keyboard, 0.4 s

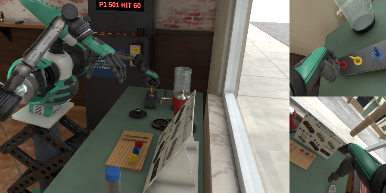R -125 263 857, 0 100 0, 99 0 -16, 96, tips 15 -12 123, 21 106 124, 4 106 125, -13 107 122, -28 104 102. L 65 591 1682, -3 99 11, -99 -1 -17, 0, tips 17 -37 105, 19 -53 107, 7 -45 63, -10 -41 56, -22 -42 51. Base. Camera 669, 1 36 93, 100 -2 0

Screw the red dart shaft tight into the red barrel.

L> d2 s2 e37 ring -1 -2 -1
